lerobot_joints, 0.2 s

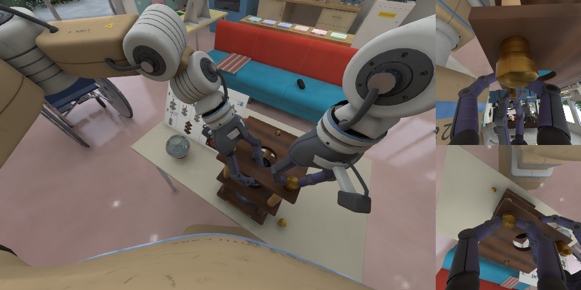R joints 140 19 -99 137 -59 35 126, 227 -142 337, 0 0 -100, 2 100 0, 20, tips 0 -18 145, 0 19 145. L joints 99 10 -87 105 -54 23 -14, 260 -71 308, -31 -56 -77, 87 -49 0, 32, tips 0 24 146, 0 -25 146. Torso joints 495. Base. Head 4 54. Camera 94 5 635, 58 4 -81, 7 -100 0
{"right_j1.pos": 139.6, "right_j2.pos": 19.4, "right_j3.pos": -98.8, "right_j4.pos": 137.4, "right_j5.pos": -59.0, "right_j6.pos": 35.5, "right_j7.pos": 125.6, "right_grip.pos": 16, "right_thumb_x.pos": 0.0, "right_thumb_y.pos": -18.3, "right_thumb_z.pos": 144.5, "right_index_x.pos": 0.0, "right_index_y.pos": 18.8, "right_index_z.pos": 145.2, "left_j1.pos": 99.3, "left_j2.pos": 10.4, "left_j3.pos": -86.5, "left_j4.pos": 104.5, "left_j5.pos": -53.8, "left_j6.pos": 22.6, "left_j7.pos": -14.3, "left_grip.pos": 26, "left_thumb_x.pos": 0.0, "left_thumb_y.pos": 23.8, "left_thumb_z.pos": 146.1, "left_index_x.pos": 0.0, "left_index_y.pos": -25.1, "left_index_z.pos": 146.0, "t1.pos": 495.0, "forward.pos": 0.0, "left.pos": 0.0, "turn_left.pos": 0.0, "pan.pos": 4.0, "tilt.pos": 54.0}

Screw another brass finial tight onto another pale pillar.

{"right_j1.pos": 138.9, "right_j2.pos": 19.3, "right_j3.pos": -98.9, "right_j4.pos": 137.7, "right_j5.pos": -59.2, "right_j6.pos": 34.6, "right_j7.pos": 132.7, "right_grip.pos": 4, "right_thumb_x.pos": 0.0, "right_thumb_y.pos": 0.5, "right_thumb_z.pos": 135.8, "right_index_x.pos": 0.0, "right_index_y.pos": -12.2, "right_index_z.pos": 130.4, "left_j1.pos": 99.3, "left_j2.pos": 10.4, "left_j3.pos": -86.4, "left_j4.pos": 104.6, "left_j5.pos": -53.8, "left_j6.pos": 22.7, "left_j7.pos": -14.1, "left_grip.pos": 14, "left_thumb_x.pos": 0.0, "left_thumb_y.pos": 1.1, "left_thumb_z.pos": 137.6, "left_index_x.pos": 0.0, "left_index_y.pos": 8.3, "left_index_z.pos": 131.1, "t1.pos": 494.8, "forward.pos": 0.0, "left.pos": -0.1, "turn_left.pos": 0.0, "pan.pos": 4.0, "tilt.pos": 54.0}
